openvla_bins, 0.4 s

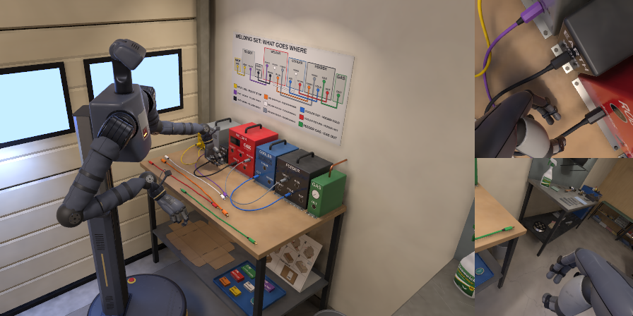R -238 264 1613, 13 84 53, 86 17 -48, 23, tips 15 28 124, 24 66 126, 6 66 125, -10 41 66, -22 39 60. L -100 23 2337, 64 73 -26, 34 -56 -75, 26, tips 15 -26 124, 24 -67 125, 7 -67 125, -10 -40 66, -21 -39 60. Base. Camera 1938, 3 -90 -44

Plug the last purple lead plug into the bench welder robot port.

128 128 128 128 128 128 61 128 128 128 128 128 128 128 128 128 128 128 128 128 128 128 129 131 122 134 138 137 69 128 128 128 128 128 128 128 127 128 128 128 128 128 128 128 128 128 128
